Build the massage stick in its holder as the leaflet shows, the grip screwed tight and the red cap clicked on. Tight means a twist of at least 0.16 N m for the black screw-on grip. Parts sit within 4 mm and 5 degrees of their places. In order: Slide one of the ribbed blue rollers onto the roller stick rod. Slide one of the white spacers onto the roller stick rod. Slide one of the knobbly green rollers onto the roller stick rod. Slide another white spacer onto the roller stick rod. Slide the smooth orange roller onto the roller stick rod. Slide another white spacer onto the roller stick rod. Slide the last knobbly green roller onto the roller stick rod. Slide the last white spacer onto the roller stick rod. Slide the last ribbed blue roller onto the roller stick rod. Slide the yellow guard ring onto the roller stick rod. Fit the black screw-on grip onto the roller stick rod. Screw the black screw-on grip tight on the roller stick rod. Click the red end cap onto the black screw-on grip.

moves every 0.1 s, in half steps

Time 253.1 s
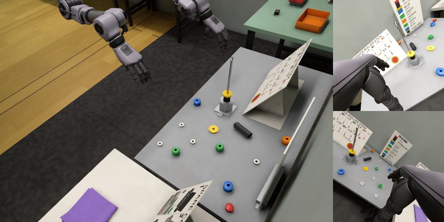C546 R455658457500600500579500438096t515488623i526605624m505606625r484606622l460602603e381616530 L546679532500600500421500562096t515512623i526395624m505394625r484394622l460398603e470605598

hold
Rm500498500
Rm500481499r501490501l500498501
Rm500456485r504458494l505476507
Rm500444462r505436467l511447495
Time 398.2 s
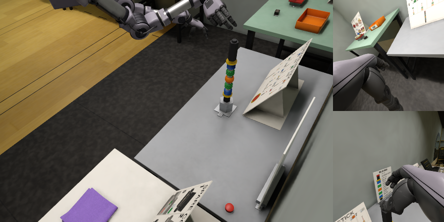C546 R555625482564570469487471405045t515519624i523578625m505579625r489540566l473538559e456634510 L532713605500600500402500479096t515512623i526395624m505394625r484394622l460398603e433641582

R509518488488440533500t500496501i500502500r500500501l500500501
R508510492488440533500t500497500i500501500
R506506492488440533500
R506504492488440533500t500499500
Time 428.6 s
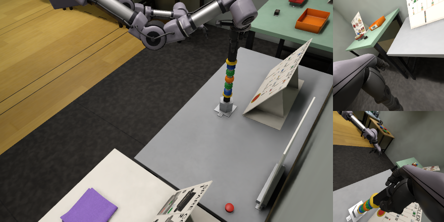C546 R557648479500600500518500598041t515519625i523575625m505575626r489540566l473538560e479619461 L532713605500600500402500479096t515512623i526395624m505394625r484394622l460398603e433641582

Rt500505500i500495500m500494500
Rt500505500i500495500m500494500
Rt500505500i500495500m500494500
Rt500505500i500495500m500497500
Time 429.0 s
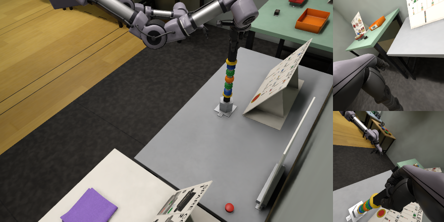C546 R557648479500600500517500599030t515524625i522569625m505568626r489540566l473538560e479618461 L532713605500600500402500479096t515512623i526395624m505394625r484394622l460398603e433641582

Rt500500499i499495500m500500499
R500500500500506500500t500507498i500498499m500496498
R500500500500514500500t501516496i500494498m500491497r500500498l500500498
R500500500500524500500t502525493i499491497m500488496r500500497
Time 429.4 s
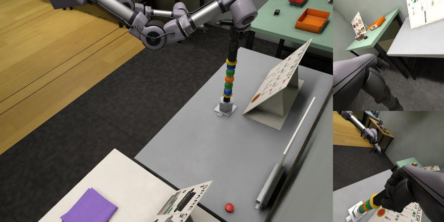C546 R557648479500600501521500598028t514524624i522567625m505568625r489540566l473538559e478620461 L532713605500600500402500479096t515512623i526395624m505394625r484394622l460398603e433641582

R500500500500540500500t503525493i499489497m500487496l500500497
R502500500500570500500m500487495r500500497
R502500500500596500500r500500497l500500498
R502500502500608500500l500500498
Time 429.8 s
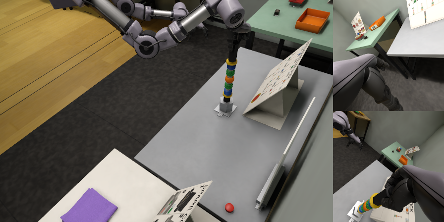C546 R557648479500600500566500576027t514526624i522567625m505567626r489540562l473538556e469629460 L532713605500600500402500479096t515512623i526395624m505394625r484394622l460398603e433641582

R502500502500610500500r500500497l500500498
R504500500498610500500
R504500500498608500500r500501497l500501498
R504500500498610500500
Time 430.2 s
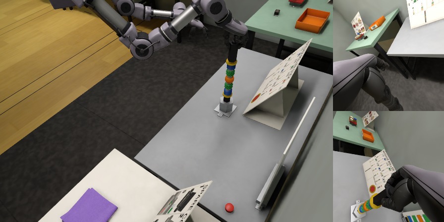C546 R558648479500600501600500504027t514525624i522567625m505567625r488541559l473538554e462637475 L532713605500600500402500479096t515512623i526395624m505394625r484394622l460398603e433641582

R502500498498612500500
R502500498498612502500r500501498l500501498
R502500500498610502500
R502500500498612502500
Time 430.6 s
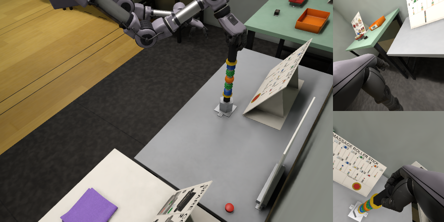C546 R558648478501600502569500428027t514525624i522567625m505567625r488542556l472539552e466633492 L532713605500600500402500479096t515512623i526395624m505394625r484394622l460398603e433641582

R500500498498610502500
R500500498498612504500
R500500498498604504500
R498498498498564502500
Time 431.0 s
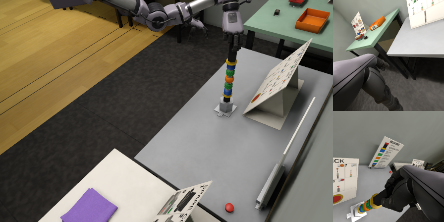C546 R559648478501600500497500400027t514525624i522567625m505567625r488542556l472539551e479617498 L532713605500600500402500479096t515512623i526395624m505394625r484394622l460398603e433641582

hold
hold
hold
hold
hold
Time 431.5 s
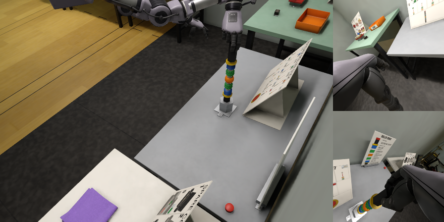C546 R558648478500600500487500401027t514525624i522567625m505567625r488542556l472539551e481615498 L532713605500600500402500479096t515512623i526395624m505394625r484394622l460398603e433641582

R500500500500506500500t502513497i500495499m500494498
R500500500500512500500t499500500i500499500m500499500
Rt500499500i500501500m500501500
R500500500500496500500
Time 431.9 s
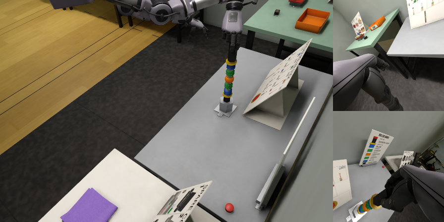C546 R558648478501600500481500402030t514523625i522567625m505568626r488542556l472539551e483613498 L532713605500600500402500479096t515512623i526395624m505394625r484394622l460398603e433641582

R500500502500458500500t501500500i500501500m500501500
R500500502500418500500i500501500m500501500
R498502502500400500500t500496500i500505500m500505500r500500501
R500502502500396500500t500493500i501508500m500508500r500499505l500499504
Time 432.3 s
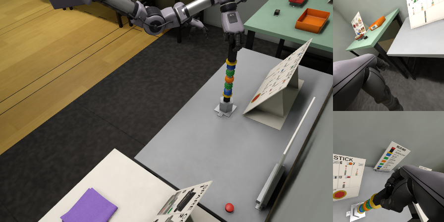C546 R558648478500600500532500405032t515522625i522569625m505570626r488542556l472539551e473625497 L531713605500600500402500479096t515512623i526395624m505394625r484394622l460398603e433641582

R500500502500398500500
R498500502500396498500r500499505l500499505
R498500502500398498500t500499500r500499505l500499504
R498500502500398500500i500501500r500499505l500499504
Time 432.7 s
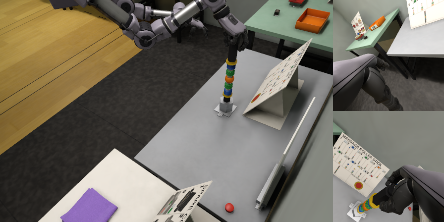C546 R558648479500600500589500453045t515516625i523576625m505577626r489541562l473538557e464636488 L531713605500600500402500479096t515512623i526395624m505394625r484394622l460398603e433641582

R500498502502396500500
R498498500502396500500
R496500500502396500500
R498500500504398500500
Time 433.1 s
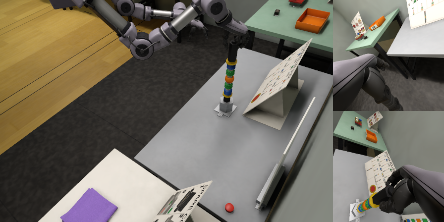C546 R558648479500600499596500529045t515516625i523577625m505577626r489540566l473537559e463636470 L532713605500600500402500479096t515512623i526395624m505394625r484394622l460398603e433641582

R498498500504396500500
R498498498502398502500
R498498498502398502500
R498498498504406502500
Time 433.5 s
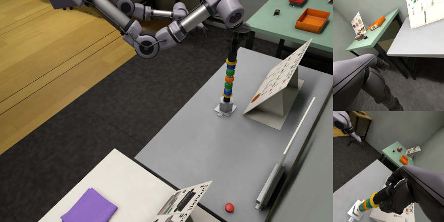C546 R557648479500600499548501588045t515516625i523577625m505577626r489540566l473537559e472626460 L532713605500600500402500479096t515512623i526395624m505394625r484394622l460398603e433641582

R500498498504440502500
R500498500502478500500
R498500502
hold
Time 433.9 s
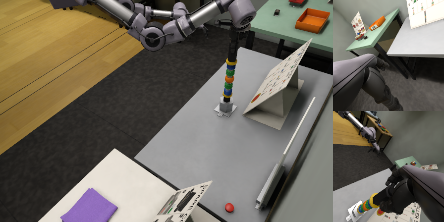C546 R557648479501600500523500597045t515516625i523577625m505577626r489540566l473537559e477620461 L531713605500600500402500479096t515512623i526395624m505394625r484394622l460398603e433641582

R500500500500498502500t500503500i500498500m500497500
R500500500500488502500t500506500i500495500m500494500
R500500500500478500500
R500500500500482500500t500506500i500495500m500494500
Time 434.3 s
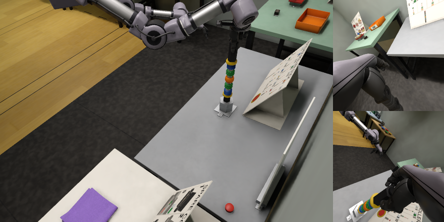C546 R557648479500600500514500599037t515521625i523573625m505572626r489540566l473537559e479618462 L532713605500600500402500479096t515512623i526395624m505394625r484394622l460398603e433641582

Rt500505500i500495500m500494500
Rt500505500i500495500m500494500
Rt500506499i500495500m500497499
Rt500501499i500495500m500499499
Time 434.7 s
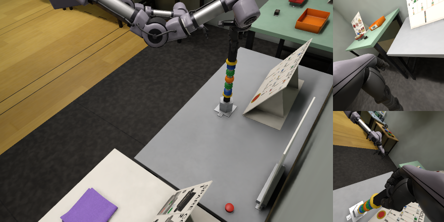C546 R557648479500600500511500599029t515524625i522568626m505568626r489540566l473537559e480617462 L532713605500600500402500479096t515512623i526395624m505394625r484394622l460398603e433641582

R500500500500502500500t501507498i500498499m500496498
R500500500500506500500t502515496i500494498m500491497r500500498l500500498
R500500500500512500500t502520495i500494498m500490497r500500497
R502498500500526500500i499493498l500500497
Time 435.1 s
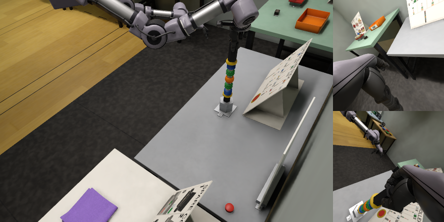C546 R557648479499600500518500598027t515525624i522567625m505567625r489540563l473537558e479618462 L532713605500600500402500479096t515512623i526395624m505394625r484394622l460398603e433641582

R502498500500540500500r500500497
R502500500500564500500t502517496r500500497l500500498
R502500502500586500500l500500498
R502500502500594500500t502518495i499492498m500490496r500500497l500500498
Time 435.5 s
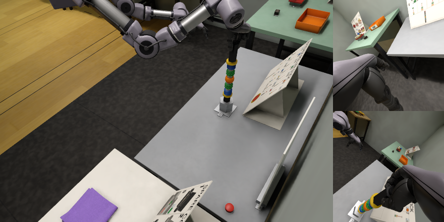C546 R557648479499600500565500576027t515526624i522567625m505567626r489540560l473537555e471627460 L532713605500600500402500479096t515512623i526395624m505394625r484394622l460398603e433641582

R502500502500600498500t502521494i499491498m500489496l500500498
R502500500500598498500t502523493i499490497m500488495r500501497l500501498
R502500500500600500500t502524492i499489497m500487495l500501498
R504500500498598502500t502524493l500501498
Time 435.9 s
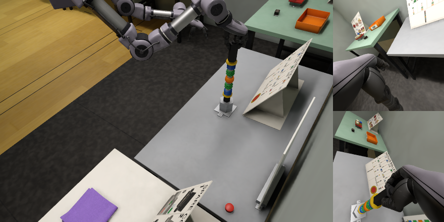C546 R558648479500600502599500511026t515526624i522567625m505567625r488541557l473538553e463637471 L531713605500600500402500479096t515512623i526395624m505394625r484394622l460398603e433641582

R504500500498598502500r500501499
R504500500498598500500
R502500498498596502500r500501499l500501499
R502500498498596502500
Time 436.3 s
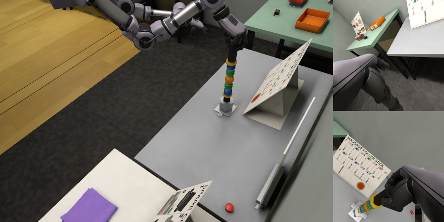C546 R558648479501600502582500442026t514526624i522567625m505567625r488542556l472539551e464636488 L531713605500600500402500479096t515512623i526395624m505394625r484394622l460398603e433641582

R502500498498600502500
R500500500498600502500
R500500498498600502500
R500500498498598504500
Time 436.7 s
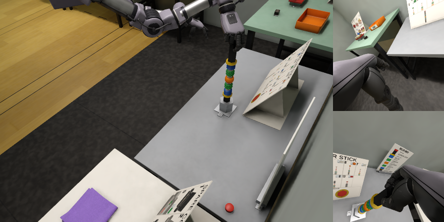C546 R559648478501600501520500402026t514526624i522567625m505567625r488542556l472540551e473625497 L532713605500600500402500479096t515512623i526395624m505394625r484394622l460398603e433641582

R500500498498590504500
R498498498498556502500
R498498500500520500500
Rt502520494i499491498m500489496r500501500l500501500
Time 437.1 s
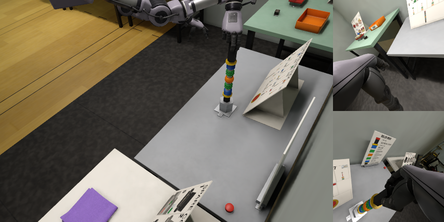C546 R558648478501600500486500401026t514526624i522567625m505567625r488542556l472540551e481614498 L532713605500600500402500479096t515512623i526395624m505394625r484394622l460398603e433641582

Rt502517495i499493498m500490497
hold
hold
R500500500500506500500t501509498i500496499m500495498
R500500500500510500500t500501500i500500501m500500499
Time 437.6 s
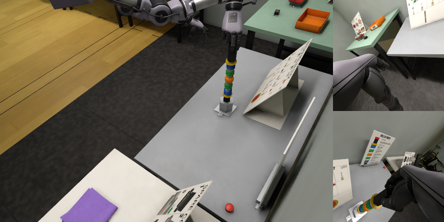C546 R558648478501600500484500401027t514525624i522567625m505568626r488543556l472540551e482614498 L532713605500600500402500479096t515512623i526395624m505394625r484394622l460398603e433641582

R500500498500508500500t500499500i500501500m500501500
R500500500500496500500
R500500502500458500500i500501500m500501500
R500502502500420500500t500499500i500501500m500501500
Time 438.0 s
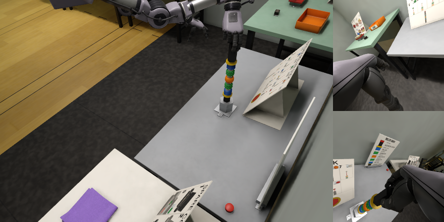C546 R559648478501600500502500400030t514524625i522569625m505569626r488543556l472540551e480617498 L532713605500600500402500479096t515512623i526395624m505394625r484394622l460398603e433641582

R498502502500404502500t500495500i500505500m500505500
R498500502500398500500t500492500i501508500m500507500r500498504l500498504
R500500502500400498500t500491500r500497507l500499504
R498500502500398498500t501496500l500499504
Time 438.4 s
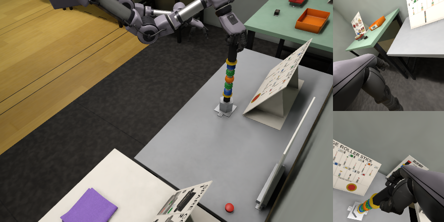C546 R558648479500600500571500429045t514516625i523576626m505576626r489541561l473539554e468631494 L532713605500600500402500479096t515512623i526395624m505394625r484394622l460398603e433641582

R498500502500398500500r500499506l500499505
R500500502500398500500t500501500
R500500502502398500500t500501500
R498498500502398500500t500501500r500500501l500499502
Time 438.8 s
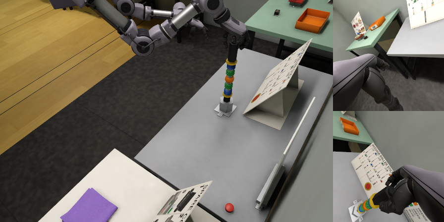C546 R558648479500600499600500497046t515516625i523577626m505577626r489540565l473538559e463637480 L532713605500600500402500479096t515512623i526395624m505394625r484394622l460398603e433641582

R496500500502398500500r500500501
R498500500504396500500
R498498500504398500500
R498498498502398500500
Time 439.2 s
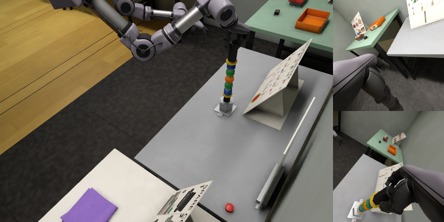C546 R557648479500600499573500568045t515517625i523577626m505577626r489540566l473537560e466632463 L532713605500600500402500479096t515512623i526395624m505394625r484394622l460398603e433641582

R498498498502398502500
R498498498504406502500
R500496500504442502500
R500498500
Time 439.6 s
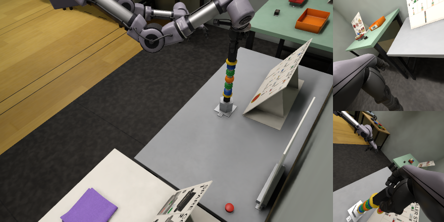C546 R557648479500600500527500596045t515517625i523577626m505577626r489540566l473537560e476621460 L532713605500600500402500479096t515512623i526395624m505394625r484394622l460398603e433641582

hold
R498500500500500500500
hold
hold
R500500500500494500500t500502500i500498500m500497500
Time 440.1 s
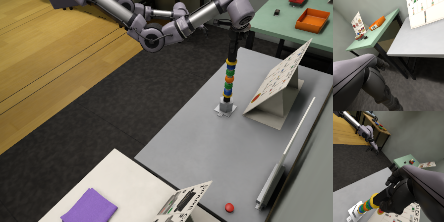C546 R557648479500600500527500596045t515517625i523577626m505577626r489540566l473537560e477621461 L532713605500600500402500479096t515512623i526395624m505394625r484394622l460398603e433641582

R500500500500488500500t500505500i500495500m500494500
R502500500t500505500i499495500
Rt500505500i499495500m500494500
Rt500505500i499494500m500494500
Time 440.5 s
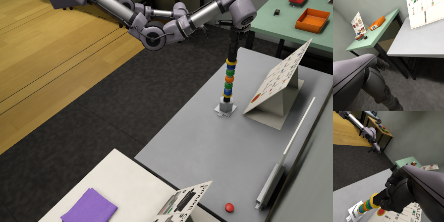C546 R557648479500600500522500598035t515521625i523572626m505570626r489540566l473537560e478620461 L532713605500600500402500479096t515512623i526395624m505394625r484394622l460398603e433641582

Rt500505500i499494500m500494500
Rt500505500i499494500m500497500
Rt500500499i499494500m500499499
Rt501514496i500494498m500492497r500500499l500501499
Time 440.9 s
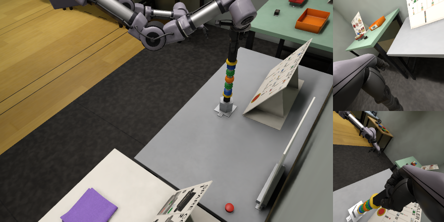C546 R557648479500600500522500598029t515523625i522566626m505567626r489540566l473537560e478620461 L532713605500600500402500479096t515512623i526395624m505394625r484394622l460398603e433641582

R500500500500504500500t503528491i499488496m500486494r500500497l500500497
R500500500500522500500t504539485i499483493m500481492
R500500500500546500500m500482492r500500497l500500497
R500500500500568500500i499482494m500481492r500500497l500500498
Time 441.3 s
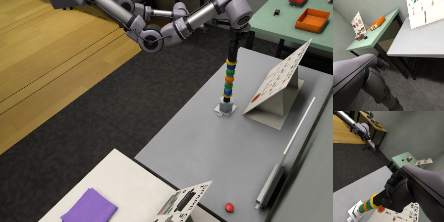C546 R557648479500600500539500592026t514525624i522566625m505566625r489540563l473537557e474624460 L532713605500600500402500479096t515512623i526395624m505394625r484394622l460398603e433641582

R502500500500584500500l500500498
R502500500500590500500r500500497l500500498
R502500500500590500500
R504500500500592500500r500501497l500501498
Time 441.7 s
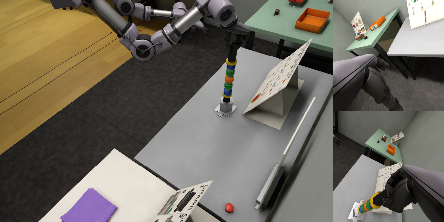C546 R558648479500600501586500551026t514525624i522566625m505567626r489540560l473538554e465634464 L532713605500600500402500479096t515512623i526395624m505394625r484394622l460398603e433641582

R504500500498592500500
R502500500498588500500
R502500500498590500500t505536486r500501498l500501498
R502500500498590502500
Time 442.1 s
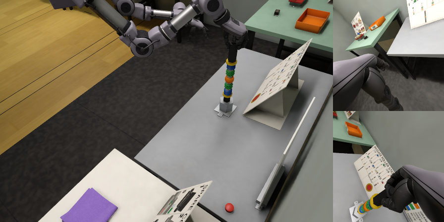C546 R558648479501600501599499485026t514525624i522566625m505567626r488541557l473539553e462637480 L532713605500600500402500479096t515512623i526395624m505394625r484394622l460398603e433641582

R502500500498590502500
R502500498498576502500
R500500498498560502500t510537485m500479491r500501499l500501499
R500500498498534500500
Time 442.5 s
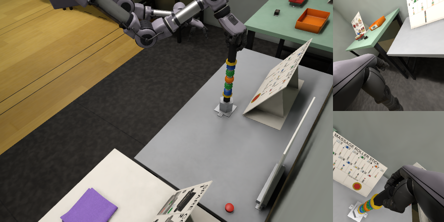C546 R559648479501600501576500434026t508525624i522563625m505568626r488542556l472539551e465634492 L532713605500600500402500479096t515512623i526395624m505394625r484394622l460398603e433641582

R498500498498512500500t515537485i499485494
R498500498500504502500
hold
Rt517538485m500478490
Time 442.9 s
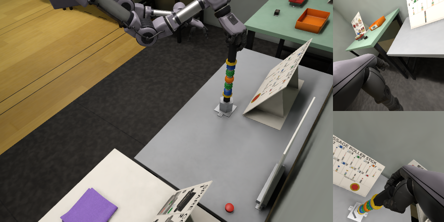C546 R559648479501600500573499431026t508525624i522563625m505568626r488543555l472540550e466633493 L532713605500600500402500479096t515512623i526395624m505394625r484394622l460398603e433641582

hold
hold
Rt512538484m500482492
hold
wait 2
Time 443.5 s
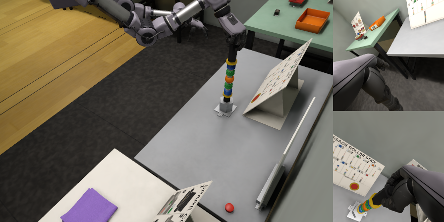C546 R558648478500600500572500431025t513525624i522565625m505565625r488543555l472540550e466633492 L531713605500600500402500479096t515512623i526395624m505394625r484394622l460398603e433641582

R502500500500508500500t507520495i499491498m500491497
R502500500500512500500t500499500i500499500m500499500
R502500502500510500500i500501500m500501500
R502500502500500500500m500501500
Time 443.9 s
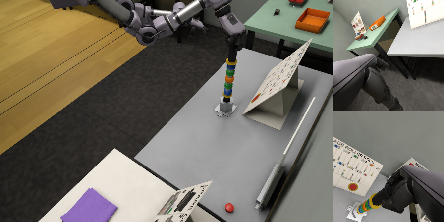C546 R558648478501600500569499427029t512522624i522566625m505566626r488543555l472540550e467633493 L532713605500600500402500479096t515512623i526395624m505394625r484394622l460398603e433641582

R500500502500466500500t501501500i500501500m500501500
R500502502500432500500t501500500i500501500m500501500
R498502502500414500500t501496500i500505500m500505500r500500501
R498500502502412500500t502493499i501510499m500510499r500498505l500499504
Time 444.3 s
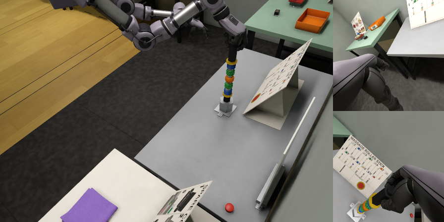C546 R558648479500600500592500462032t513521624i522568625m505568626r488543555l472540550e463636486 L532713605500600500402500479096t515512623i526395624m505394625r484394622l460398603e433641582

R498498500502414500500t502492500i501511500m500510500r500497506l501498506
R498498500500412500500t501497500i501506500m500506500r500498508l501498507
R496500500500412500500m500501500
R496500500502420500500t500502500r500500504l500500503
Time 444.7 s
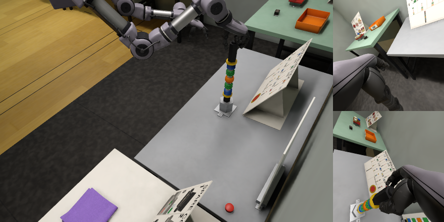C546 R558648479500600499597500526047t515515624i523577625m505577626r489540564l473538557e463636471 L532713605500600500402500479096t515512623i526395624m505394625r484394622l460398603e433641582

R498498500502450500500r500500502l500500502
R500498500
R500500500502496500500r500500501
hold
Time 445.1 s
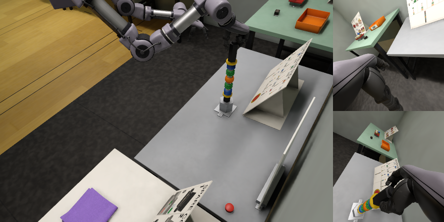C546 R558648479500600500588500547045t515517624i523577625m505577625r489540566l473538559e465634465 L532713605500600500402500479096t515512623i526395624m505394625r484394622l460398603e433641582

hold
R500502500500488500500t500502500i500499500m500498500
R498502500500478500500t500505500i500496500m500495500
R500500498500484500500i500496500m500495500
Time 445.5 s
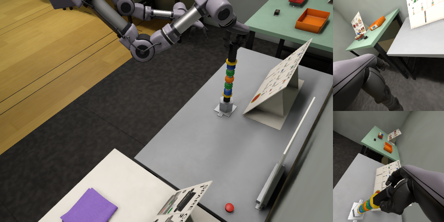C546 R558648479500600500584500554042t515518624i523576625m505575625r489540566l473538559e465633464 L532713605500600500402500479096t515512623i526395624m505394625r484394622l460398603e433641582

R500498498t500504500i500495500m500495500
Rt500504500i500496500m500495500
Rt500504500i500496500m500495500
Rt500504500i500496500m500495500
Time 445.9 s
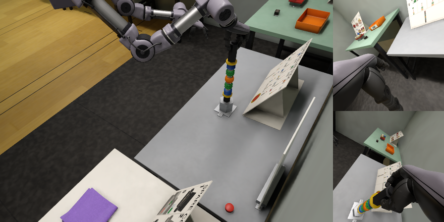C546 R558648479500600500583500556032t515523624i523571625m505569626r489540566l473538559e465633463 L532713605500600500402500479096t515512623i526395624m505394625r484394622l460398603e433641582

Rt500499500i500496500m500499500
Ri500496500m500500499
Ri500496500
Rt500502500i500501500m500498500
Rt501516497i500495499m500492498r500500499l500500499
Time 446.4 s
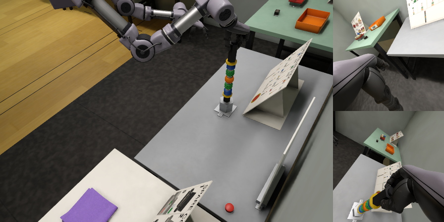C546 R558648479500600500583500556031t515522624i522567625m505568625r489540566l473538559e465633463 L532713605500600500402500479096t515512623i526395624m505394625r484394622l460398603e433641582

Rt503529491i499488496m500486495r500500497l500500497
Rt504537486i499482494m500482492
Rt504534486r500500497
R500500500500502500500t504535486i498481494m500481492r500500497l500500498
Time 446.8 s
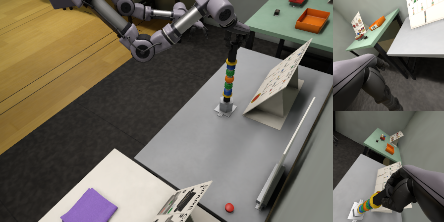C546 R558648479500600500583500556026t514526624i522566625m505567625r489540563l473538557e465633463 L532713605500600500402500479096t515512623i526395624m505394625r484394622l460398603e433641582

R500500500500522500500l500500498
R502500500500544500500r500500497l500500498
R502500502500552500500m500480492r500501497l500501498
R500500500500546500500t509535486i499483494l500501498
